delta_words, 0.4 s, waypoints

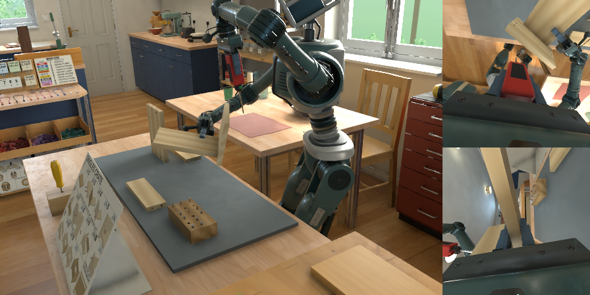R -105 559 1508, -4 2 -100, -22 97 3, 18. L 33 274 1414, 15 99 4, -39 2 92, 42. Base. Camera 737, -2 37 93, 100 5 0

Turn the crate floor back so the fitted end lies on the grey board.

R left 20 down 11 tipnear 1 tipleft 28 close 18 L right 1 up 1 close 10 B500500500
